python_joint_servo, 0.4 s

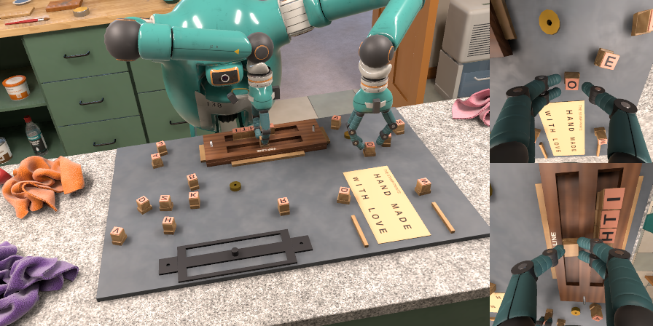R joints 135 33 -89 102 105 -78 -85, 410 65 918, 7 -2 -100, -100 -1 -7, 17, tips 0 -18 145, 12 17 147, -12 17 147. L joints 135 86 -111 106 -72 76 124, 496 317 915, 1 1 -100, 13 99 1, 31, tips 0 25 145, 12 -23 146, -12 -23 146. Torso joints 391. Base. Camera 1439 -65 1605, -80 6 -60, 14 99 -9
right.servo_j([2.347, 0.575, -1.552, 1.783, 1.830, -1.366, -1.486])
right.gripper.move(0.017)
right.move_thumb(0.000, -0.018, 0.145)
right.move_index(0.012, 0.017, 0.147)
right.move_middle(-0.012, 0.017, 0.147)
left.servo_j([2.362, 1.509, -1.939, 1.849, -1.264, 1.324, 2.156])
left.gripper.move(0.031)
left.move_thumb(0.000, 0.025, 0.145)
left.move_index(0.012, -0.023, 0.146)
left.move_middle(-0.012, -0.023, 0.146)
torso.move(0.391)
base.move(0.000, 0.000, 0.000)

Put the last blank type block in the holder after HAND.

right.servo_j([2.324, 0.569, -1.545, 1.739, 1.859, -1.381, -1.532])
right.gripper.move(0.002)
right.move_thumb(0.000, -0.009, 0.142)
right.move_index(0.012, 0.010, 0.144)
right.move_middle(-0.012, 0.010, 0.144)
left.servo_j([2.345, 1.505, -1.942, 1.853, -1.274, 1.305, 2.161])
left.move_thumb(0.000, 0.024, 0.145)
